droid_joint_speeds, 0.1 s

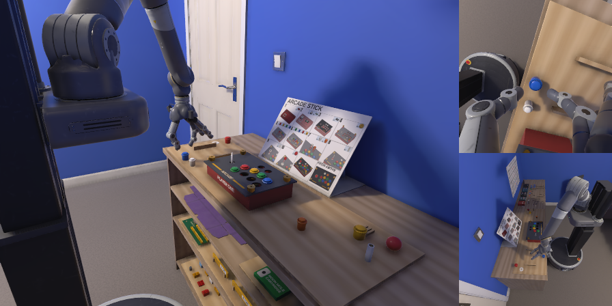R joints -53 48 -10 108 11 29 10, 419 361 86, 0 0 -100, 97 22 0, 45, tips 0 -35 176, 30 124 157, 0 33 178, -30 125 157. Torso joints 871. Base. Camera -5 -688 477, 49 79 -36, 85 -53 1

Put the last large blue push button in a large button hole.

[0.06, 0.20, 0.06, -0.07, 0.07, -0.15, 0.00, 0.70, 0.000, 0.000, 0.000, 0.000, 0.000, 0.000, 0.000, 0.000, 0.000, 0.000, 0.000, 0.000, 0.000, 0.000, 0.000, 0.00]
